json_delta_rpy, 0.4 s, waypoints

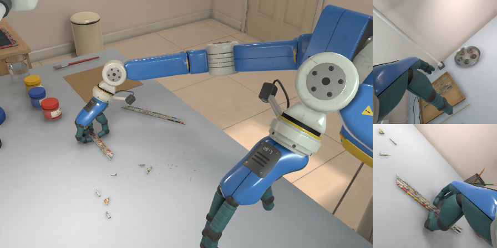R 566 -670 -2, 0 0 -100, 100 -2 0, 13, tips 17 23 107, 19 58 108, 7 44 65. L 611 -24 279, 0 0 -100, -100 0 0, 96, tips 15 12 123, 21 -106 124, 4 -106 125. Camera 878 190 692, -50 -64 -59, -79 61 1

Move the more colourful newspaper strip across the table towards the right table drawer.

{"right": {"position": {"x": -0.2, "y": 1.3, "z": 15.4}, "rotation": {"roll": 0.1, "pitch": -0.5, "yaw": 0.8}, "grip": 0.54, "thumb": {"thumb_x": 0.3, "thumb_y": -22.5, "thumb_z": 17.4}, "index": {"index_x": -3.4, "index_y": 34.2, "index_z": 17.0}, "middle": {"middle_x": 0.0, "middle_y": -0.4, "middle_z": 8.1}}, "left": {"position": {"x": -0.4, "y": 0.5, "z": -0.5}}}
